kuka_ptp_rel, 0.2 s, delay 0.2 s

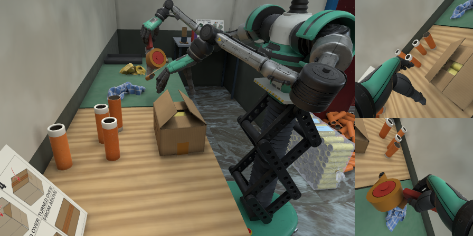R joints 49 51 -5 78 64 -88 -45, 556 -468 346, 17 -19 -97, 79 62 1, 15, tips 19 34 123, 18 65 125, 4 63 125, -12 58 120, -27 60 109. L joints 70 51 -62 114 58 -75 39, 500 127 293, 0 -1 -100, -94 33 0, 96, tips 15 12 123, 21 -101 126, 4 -106 126, -13 -106 122, -28 -104 103. Torso joints 349. Base. Camera 641 912 599, -16 -87 -47, -99 17 4

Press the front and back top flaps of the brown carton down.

R: PTP_REL {A1 0.78, A2 0.31, A3 0.63, A4 -3.26, A5 4.37, A6 -1.68, A7 -13.66}
R: GRIP(0.7)
R: SET_thumb({thumb_x -1.1, thumb_y -0.2, thumb_z 0.1})
